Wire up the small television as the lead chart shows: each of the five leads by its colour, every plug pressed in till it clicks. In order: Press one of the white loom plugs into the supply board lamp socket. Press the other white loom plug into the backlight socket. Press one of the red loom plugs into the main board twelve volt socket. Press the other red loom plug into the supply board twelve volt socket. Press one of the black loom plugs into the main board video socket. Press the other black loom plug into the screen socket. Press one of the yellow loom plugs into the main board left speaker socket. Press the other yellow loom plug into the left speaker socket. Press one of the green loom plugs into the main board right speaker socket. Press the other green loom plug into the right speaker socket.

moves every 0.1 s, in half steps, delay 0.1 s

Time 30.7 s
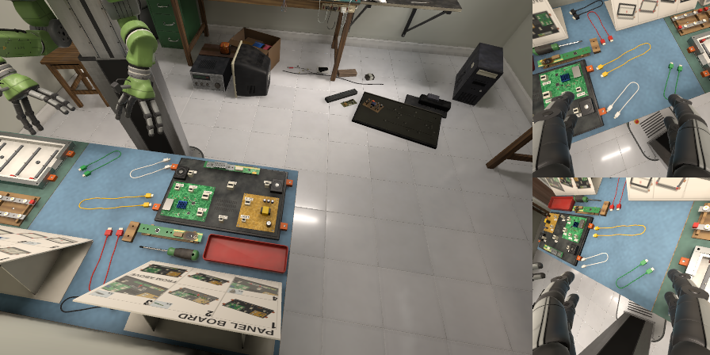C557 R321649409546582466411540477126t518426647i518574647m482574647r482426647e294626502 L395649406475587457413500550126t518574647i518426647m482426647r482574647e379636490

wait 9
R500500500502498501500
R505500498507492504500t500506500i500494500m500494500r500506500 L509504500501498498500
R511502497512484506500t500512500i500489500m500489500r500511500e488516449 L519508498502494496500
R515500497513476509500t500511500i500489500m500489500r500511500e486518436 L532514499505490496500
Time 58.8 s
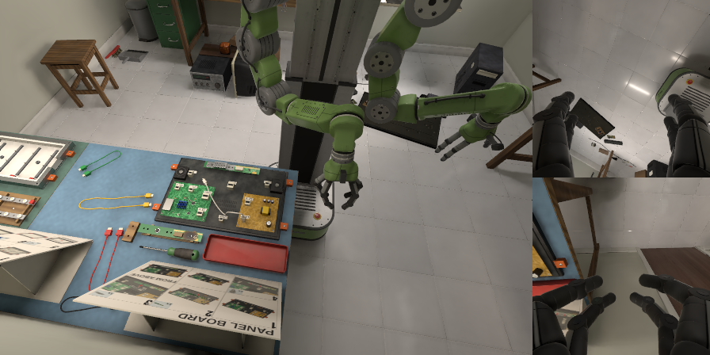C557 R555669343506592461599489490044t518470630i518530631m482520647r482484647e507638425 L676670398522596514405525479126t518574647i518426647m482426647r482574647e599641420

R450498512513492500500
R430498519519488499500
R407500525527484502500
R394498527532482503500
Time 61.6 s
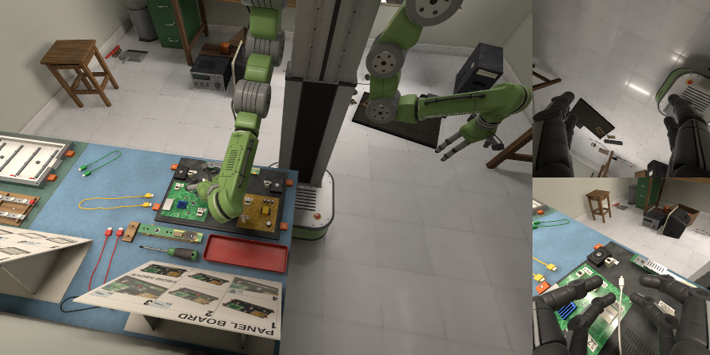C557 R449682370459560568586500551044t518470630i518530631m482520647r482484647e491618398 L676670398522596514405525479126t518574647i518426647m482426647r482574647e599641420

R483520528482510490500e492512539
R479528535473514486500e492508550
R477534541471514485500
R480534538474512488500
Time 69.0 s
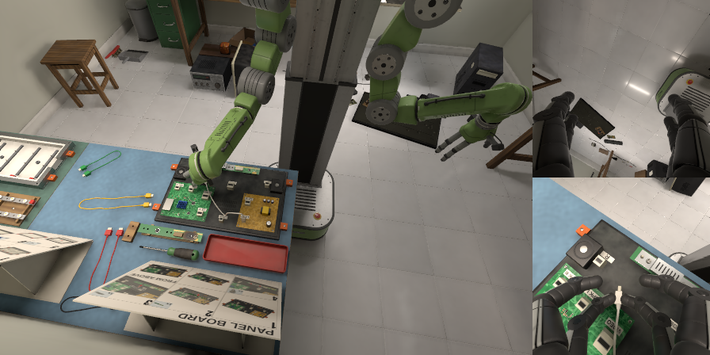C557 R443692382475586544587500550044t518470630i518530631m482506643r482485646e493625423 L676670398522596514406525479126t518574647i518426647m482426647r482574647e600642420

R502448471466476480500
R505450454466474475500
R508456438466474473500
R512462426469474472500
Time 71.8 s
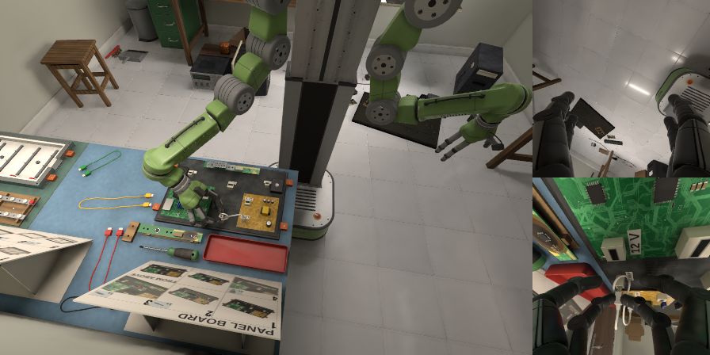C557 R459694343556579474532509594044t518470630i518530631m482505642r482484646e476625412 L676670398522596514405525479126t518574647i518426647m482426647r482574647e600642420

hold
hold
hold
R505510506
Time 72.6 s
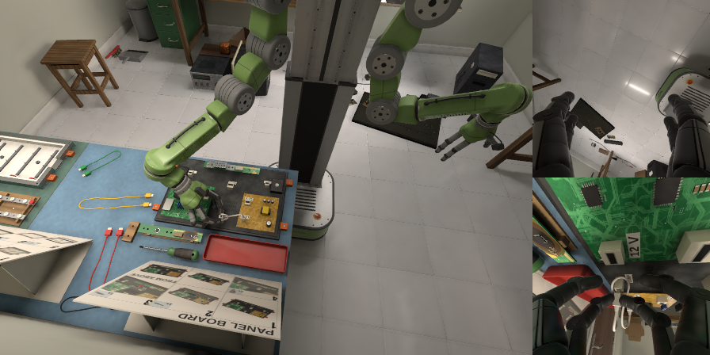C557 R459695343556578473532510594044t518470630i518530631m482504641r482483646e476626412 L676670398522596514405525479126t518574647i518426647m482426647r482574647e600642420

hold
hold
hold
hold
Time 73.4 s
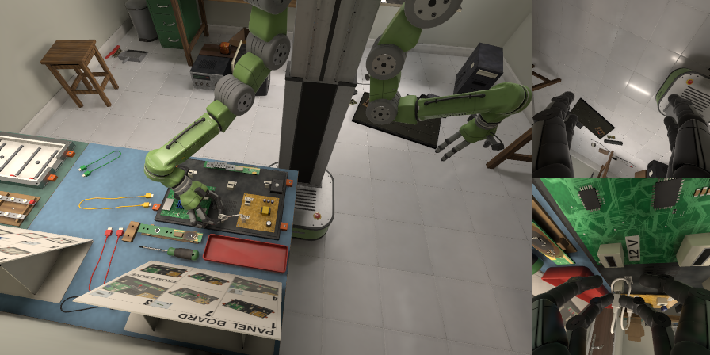C557 R459696343556578473532510594044t518470630i518530631m482503640r482482646e476626412 L676670398522596514405525479126t518574647i518426647m482426647r482574647e600642420

R502514507
hold
hold
R505514506
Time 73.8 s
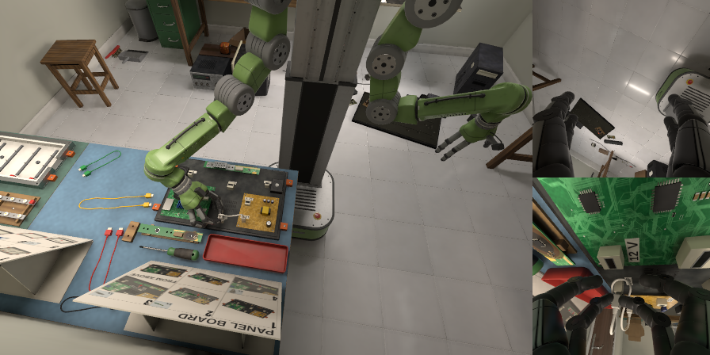C557 R458696343556578473532510594044t518470630i518530631m482503640r482482646e476626412 L676670398522596514405525479126t518574647i518426647m482426647r482574647e600642420

hold
R507512506
hold
hold
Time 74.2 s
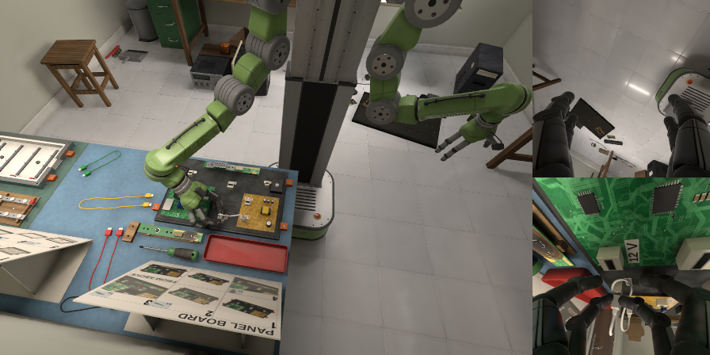C557 R458696343556578473532510594044t518470630i518530631m482503640r482482646e476626412 L676670398522596514405525479126t518574647i518426647m482426647r482574647e600642420

R509512505
R512514503
R509514505
R507514506
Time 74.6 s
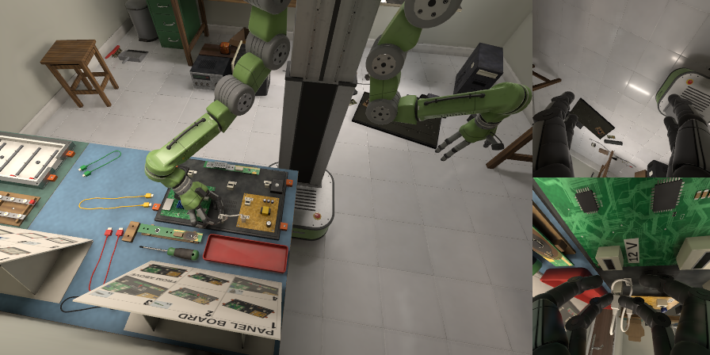C557 R459696343556578473532510594044t518470630i518530631m482503640r482482646e476626412 L676670398522596514405525479126t518574647i518426647m482426647r482574647e600642420

R505512506
R502510507
R505512506
hold
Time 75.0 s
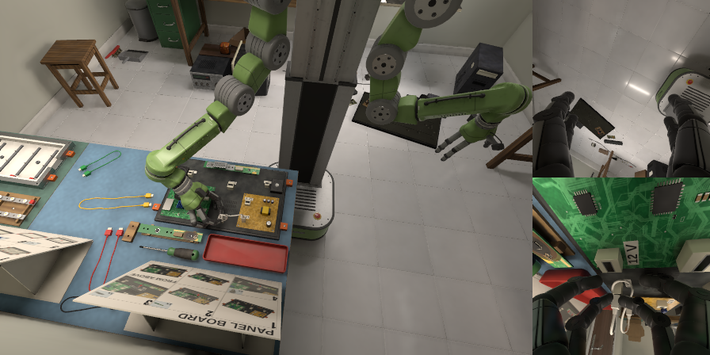C557 R459697343556578473532510594044t518470630i518530631m482502640r482482646e476627412 L676670398522596514405525479126t518574647i518426647m482426647r482574647e600642420

hold
Rm500510505r500498500
Rm500515505r500496500
Rm500517506r500496500
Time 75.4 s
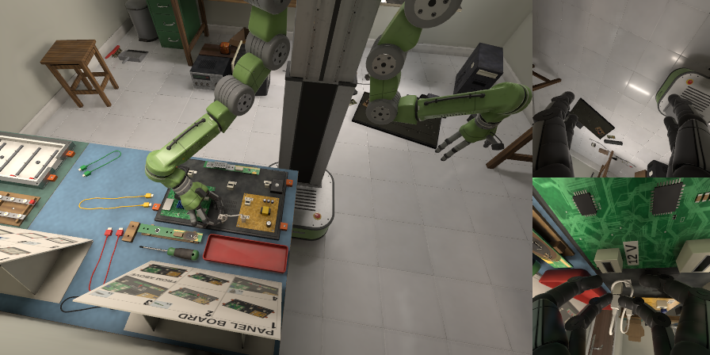C557 R459697343556578473532510594044t518470630i518530631m482502639r482480646e476627412 L676670398522596514405525479126t518574647i518426647m482426647r482574647e600642420

Rm500519507
Rm500515503r500501500
Rm500506500r500502500
Rm500501499r500503500
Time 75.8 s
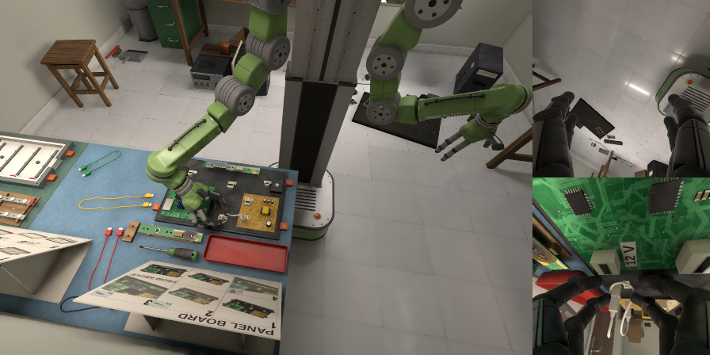C557 R459698344556579474532509594043t518470630i518529629m482520646r482477646e476627412 L676670398522596514405525479126t518574647i518426647m482426647r482574647e600642420

Rm500497499r500503500
Rr500505500
Rr500507499
Rr500508499
Rr500508498
Rr500508497
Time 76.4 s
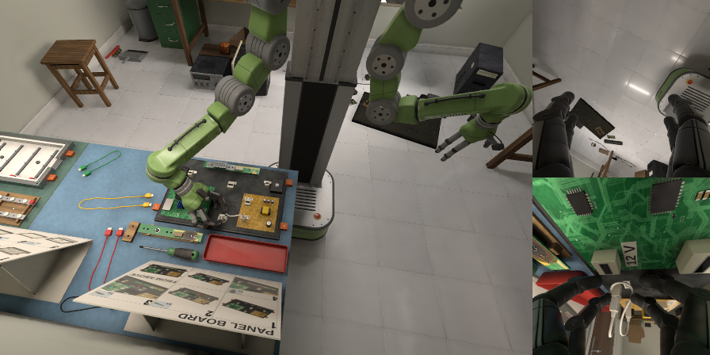C557 R459698343556579474532509594044t518470630i518530629m482521645r482480647e476627412 L676670398522596514405525479126t518574647i518426647m482426647r482574647e600642420

R501500504r500507496
R496492507
R489476509r500506496
R482456511
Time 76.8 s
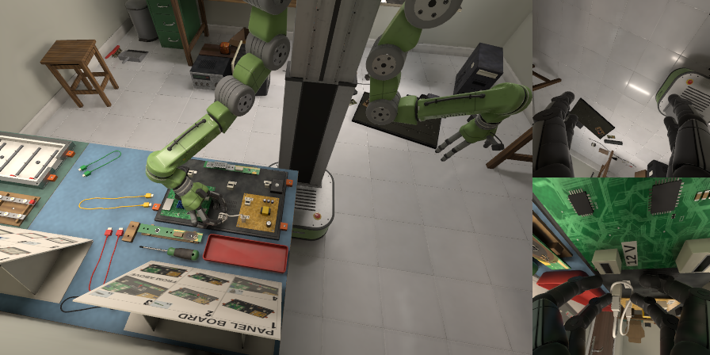C557 R459697343556579474532509594044t518470630i518530630m482521645r482481646e476627412 L676670398522596514406525479126t518574647i518426647m482426647r482574647e600642420

R478436512r500504498
R476422512r500501501
R474414509m500499501r500497503
R474418509r500496503
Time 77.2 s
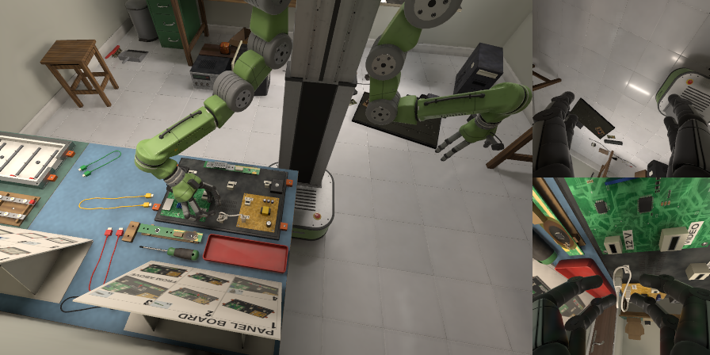C557 R455687345556579474532509594044t518470630i518530631m482521645r482485643e475623413 L676670398523596514406525479126t518574647i518426647m482426647r482574647e600642420

R481436507m500499501
R488460505m500499501r500498501
R495482503
hold
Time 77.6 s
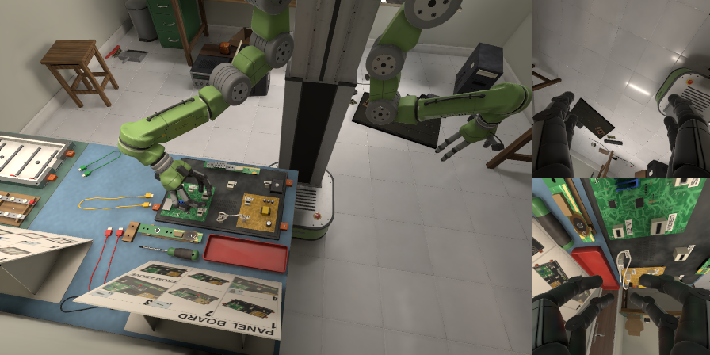C557 R450672347555579474532509594044t518470630i518530631m482520646r482481646e474617413 L676670398522596514406525479126t518574647i518426647m482426647r482574647e600642420

hold
hold
B500499500
B500495500
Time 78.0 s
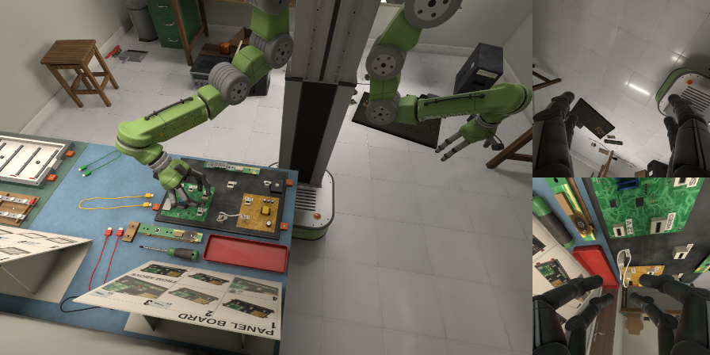C557 R450671347556579474532509594044t518470630i518530631m482519646r482481647e473616413 L676670398522596514406525479126t518574647i518426647m482426647r482574647e600642420

R499498502 B500487500
B500478500
B500469500
B499460499
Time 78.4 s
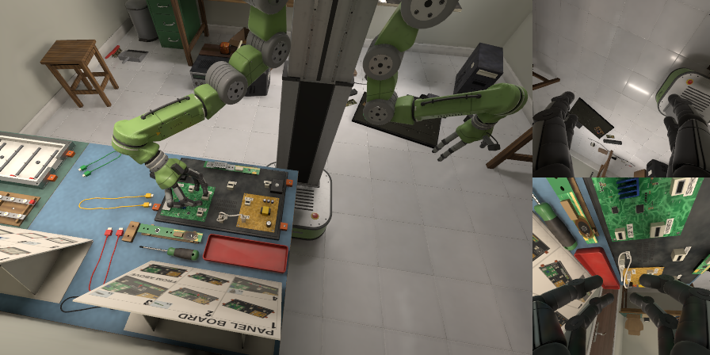C557 R446671347556579474531509594044t518470630i518530631m482519646r482481647e468616414 L672671398522597514405525479126t518574647i518426647m482426647r482574647e595642421

B499453499
B499447499
B500442500
B500438500
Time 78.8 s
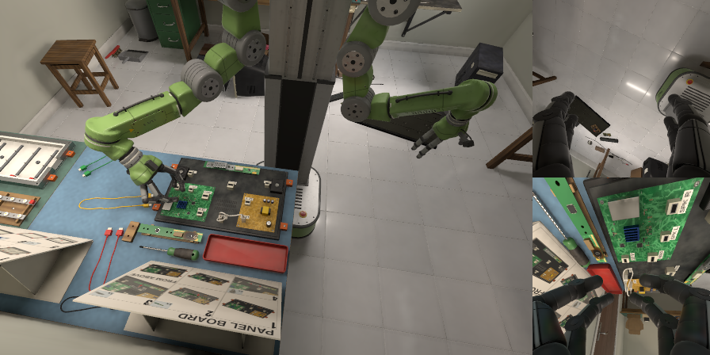C557 R426671351556579474532509594044t518470630i518530631m482519646r482481647e449616417 L652670401522596514405525479126t518574647i518426647m482426647r482574647e576642424

B500435499
B499435499
B499435499
B499437499
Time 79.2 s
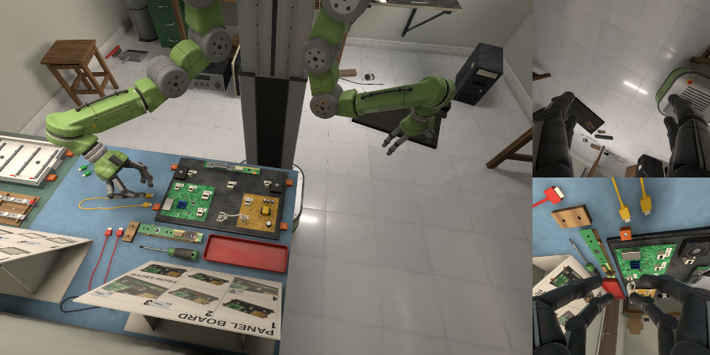C557 R399671355556579474532509594044t518470630i518530631m482519646r482481647e423616421 L625670405522596514405525479126t518574647i518426647m482426647r482574647e549642428

B500440499
B500445500
B500451500
B499458500
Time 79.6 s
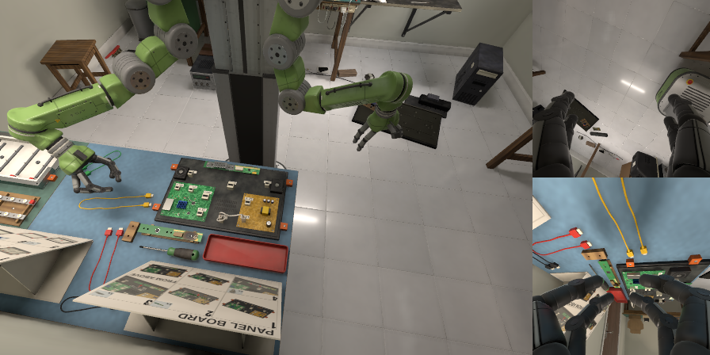C557 R373671359556578473532509594044t518470630i518530631m482519646r482481647e397616425 L599670409523596514405525480126t518574647i518426647m482426647r482574647e524642431

B499465499
B500474499
B500483500
hold
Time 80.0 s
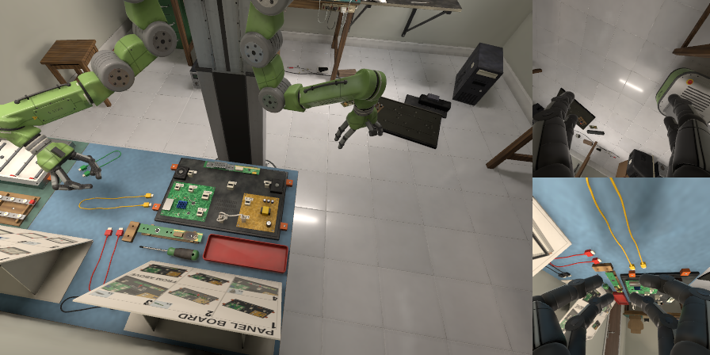C557 R358671362556578473532509594044t518470630i518530631m482519646r482481647e382616428 L584669411523596514405525480126t518574647i518426647m482426647r482574647e509642434

hold
hold
hold
hold
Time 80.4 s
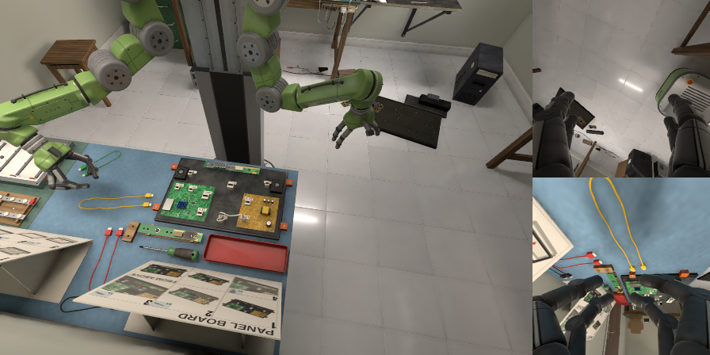C557 R357671362556579474532509594044t518470630i518530631m482519646r482481647e381616428 L583670412523596514405525480126t518574647i518426647m482426647r482574647e507642434

hold
R499502498500504500500
R502502492501510502500
R509502484503516505500
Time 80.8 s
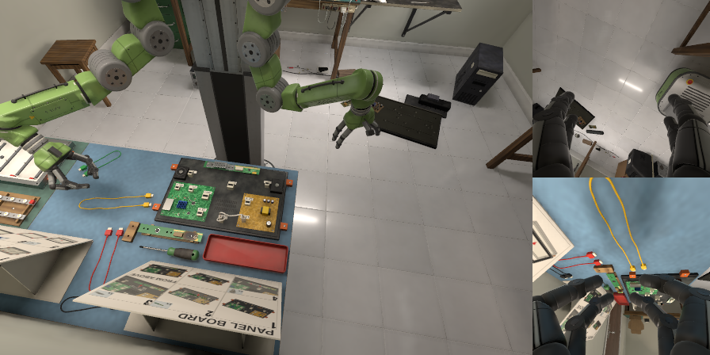C557 R357671362556579473533509594044t518470630i518530631m482519646r482481647e381616428 L583670412523596514405525480126t518574647i518426647m482426647r482574647e507642434

R514504475504524507500
R514506465506534508500
R516510459508540509500
R517514457509544511500
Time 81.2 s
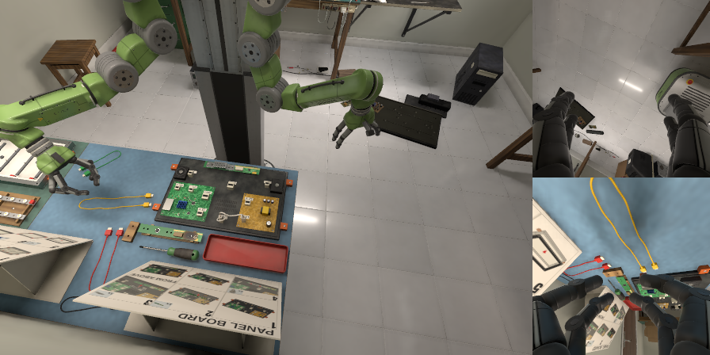C557 R358673356547582467549507587044t518470630i518530631m482519646r482481647e385619430 L583670412523596514405525480126t518574647i518426647m482426647r482574647e507642434

R516516459511546512500
R517520463512546510500
R517524470510546507500
R515526475511546505500
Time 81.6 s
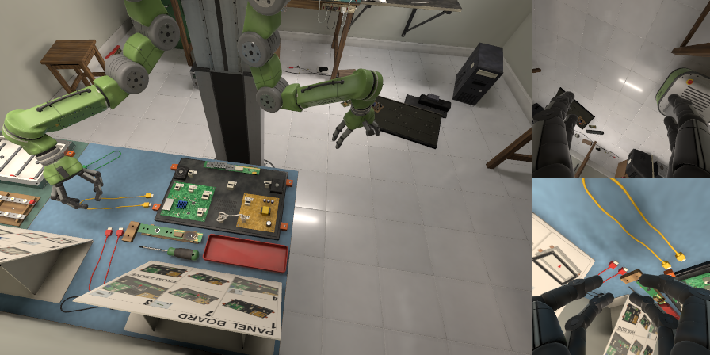C557 R361676348531587462571505571044t518470630i518530631m482519646r482481647e391621431 L583670412523596514405525480126t518574647i518426647m482426647r482574647e507642434

R514528479513544506500
R515528477513544506500
R513528477513544504500
R512528479514544502500
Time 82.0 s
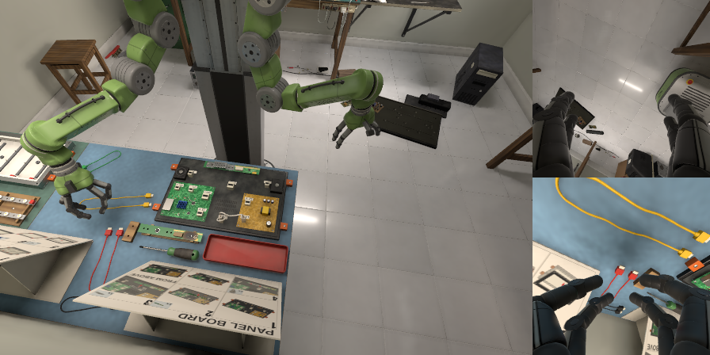C557 R364683341513592464591503541044t518470630i518530631m482519646r482481647e395623430 L583670412523596514405525480126t518574647i518426647m482426647r482574647e507642434

R514528479512542501500
R512522481510536501500
R508516486509530498500
R507512492507520498500
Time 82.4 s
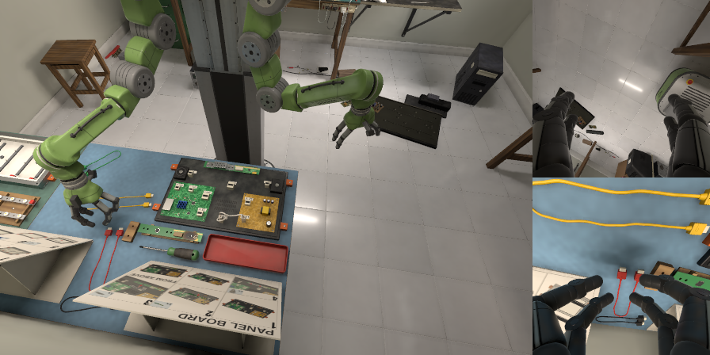C557 R366689336502596471599501512044t518470630i518530631m482519646r482481647e396622425 L583670412523596514405525480126t518574647i518426647m482426647r482574647e507642434

R504508495504512499500
R501502498
hold
hold
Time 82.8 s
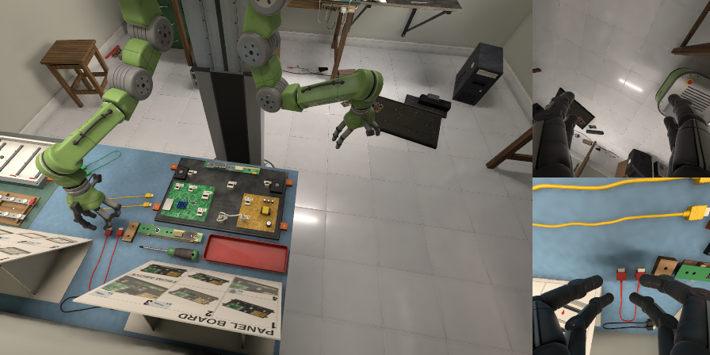C557 R367691335500597474600500501044t518470630i518530631m482519646r482481647e396622422 L583670412523596514405525480126t518574647i518426647m482426647r482574647e507642434

hold
R499508502500502500500
R499518502
R500532500500502500500
R500540500
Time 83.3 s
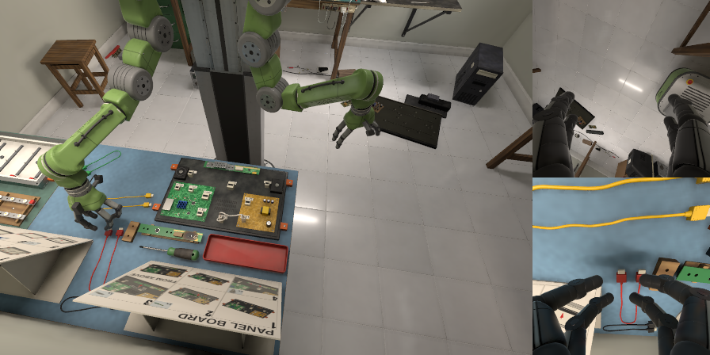C557 R367693335500597475600500500044t518470630i518530631m482519646r482481647e396622422 L583670412523596514405525480126t518574647i518426647m482426647r482574647e507642434

R499540502500502500500
R499530502
R500518500
R499510502
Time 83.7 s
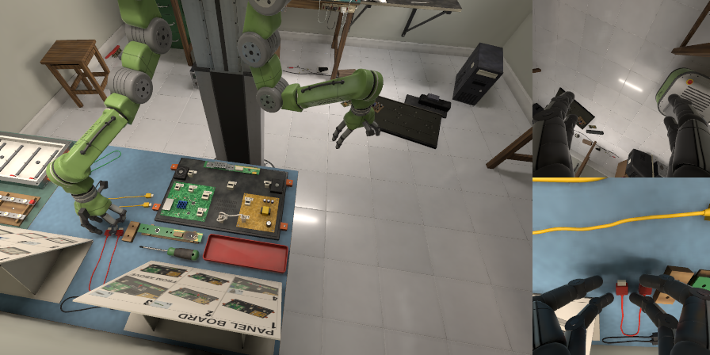C557 R367700335500597475600500499044t518470630i518530631m482519646r482481647e395624421 L583670412523596514405525480126t518574647i518426647m482426647r482574647e507642434

R499504502
hold
Rm500501501
Rm500502501
Rr500509500
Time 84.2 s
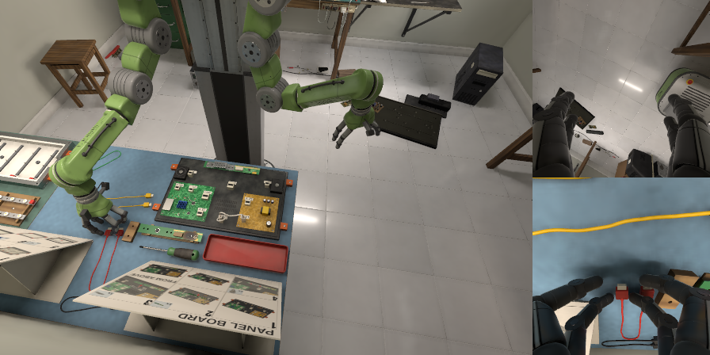C557 R367702335500597474600500499044t518470630i518530631m482519646r482481647e395624421 L583670412523596514405525480126t518574647i518426647m482426647r482574647e507642434

Rm500501500r500519492
Rm500483495r500519492
Rm500482493r500518491
Rm500480493r500518491
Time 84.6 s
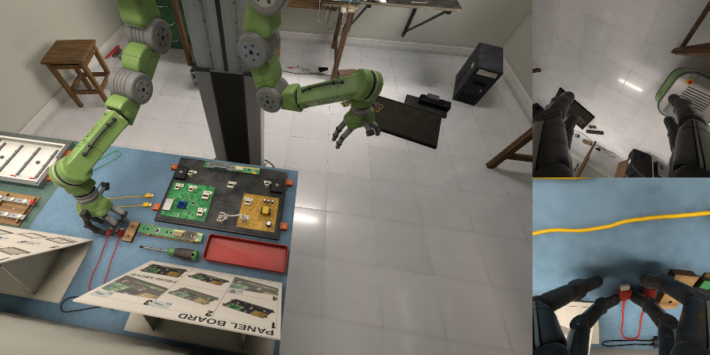C557 R367702335500597474600500499044t518470630i518530631m482521647r482491643e395624421 L583670412523596514405525480126t518574647i518426647m482426647r482574647e507642434

Rr500518491
hold
Rr500517491
hold
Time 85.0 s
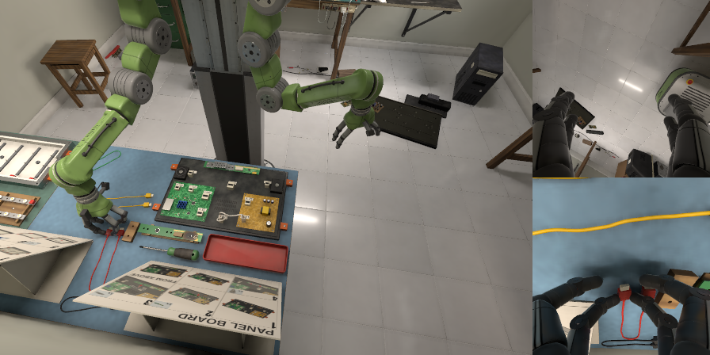C557 R367702335500597474600500499044t518470630i518530631m482520647r482491643e395624421 L583670412523596514405525480126t518574647i518426647m482426647r482574647e507642434

hold
R501494502498504501500
R501486502498510501500
R501472502496516501500
